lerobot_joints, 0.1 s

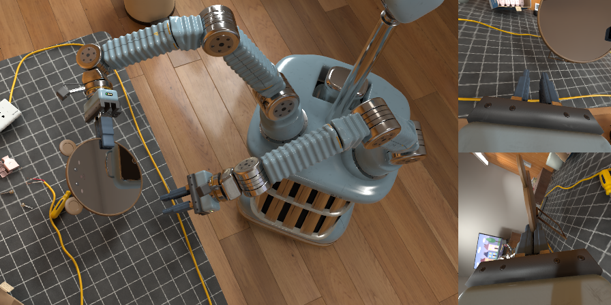R joints 46 10 -13 81 -104 -88 -50, 475 -532 147, 84 54 -10, 21 -49 -85, 7. L joints -60 49 -19 72 43 17 139, 537 -349 71, 47 -76 -45, -82 -56 9, 23. Torso joints 248. Camera 880 -162 1236, -41 -8 -91, -35 93 8
{"right_j1.pos": 46.1, "right_j2.pos": 9.9, "right_j3.pos": -12.5, "right_j4.pos": 81.3, "right_j5.pos": -103.9, "right_j6.pos": -87.8, "right_j7.pos": -49.7, "right_grip.pos": 8, "left_j1.pos": -60.4, "left_j2.pos": 48.7, "left_j3.pos": -19.2, "left_j4.pos": 72.0, "left_j5.pos": 43.0, "left_j6.pos": 17.1, "left_j7.pos": 138.7, "left_grip.pos": 25, "t1.pos": 248.0}

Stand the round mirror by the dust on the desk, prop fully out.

{"right_j1.pos": 50.7, "right_j2.pos": 10.4, "right_j3.pos": -15.5, "right_j4.pos": 78.1, "right_j5.pos": -102.1, "right_j6.pos": -90.8, "right_j7.pos": -54.7, "right_grip.pos": 0, "left_j1.pos": -62.8, "left_j2.pos": 39.6, "left_j3.pos": -19.9, "left_j4.pos": 82.9, "left_j5.pos": 42.4, "left_j6.pos": 15.7, "left_j7.pos": 137.7, "left_grip.pos": 55, "t1.pos": 248.0}
